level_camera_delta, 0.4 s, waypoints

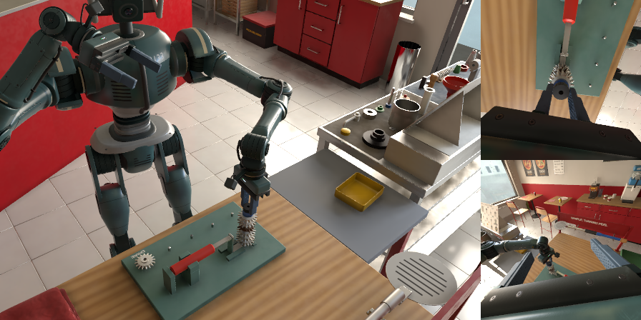R -189 389 804, 88 37 -29, -25 -14 -96, 110. L 66 800 835, -1 100 -1, -56 0 83, 29. Base. Camera 977, 3 61 80, 100 -5 0

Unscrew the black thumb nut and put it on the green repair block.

R500500500 L500500500500390502495
